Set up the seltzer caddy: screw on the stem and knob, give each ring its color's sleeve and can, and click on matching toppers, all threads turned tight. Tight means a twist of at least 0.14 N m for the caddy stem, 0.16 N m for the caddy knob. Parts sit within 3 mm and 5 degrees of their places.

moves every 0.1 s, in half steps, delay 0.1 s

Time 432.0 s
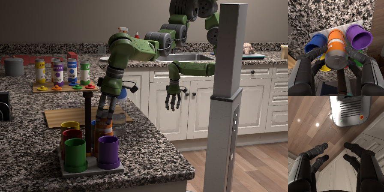C515 R551662798500600500448500415040t518472647i518528646m482528646r482472646e620586766 L468599554478597498503499400044t519531646i518471646m482470646r482528646e516542624

Lt500502500i500498500m500498500r500502500
Lt500507500i500492500m500493500r500509500
Lt499509500m500492500r500511500
Lt499505500m500494500r500508500
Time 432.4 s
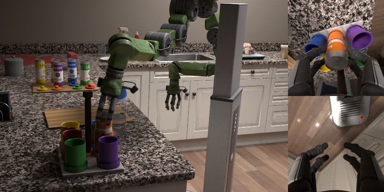C515 R551662798500600500448500415040t518472647i518528646m482528646r482472646e620586766 L468599554478598499503499400056t519537646i518465646m482464646r482535646e516542624

Lt500501500m500498500r500503500
Lt500499500
hold
L502486502
L500458502500498502500
L500424502500496502500e498478498
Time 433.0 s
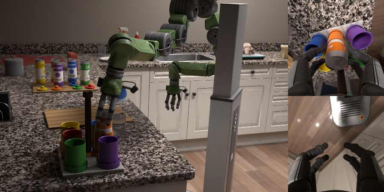C515 R551662798500600500448500415040t518472647i518528646m482528646r482472646e620586766 L468598554478597499503499400060t518538646i518463646m482462646r482538646e516542624

L501394504500490500500
L501374508500484500500
L498362512500482500500
L495364517502482500500
